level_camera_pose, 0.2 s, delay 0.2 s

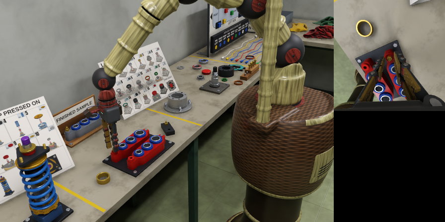R -241 715 1055, 0 100 0, -55 0 84, 26. Base. Camera 799, -2 48 88, 100 5 0
R440679514500600500445500584026 B500500500

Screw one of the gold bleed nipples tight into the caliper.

R440672514
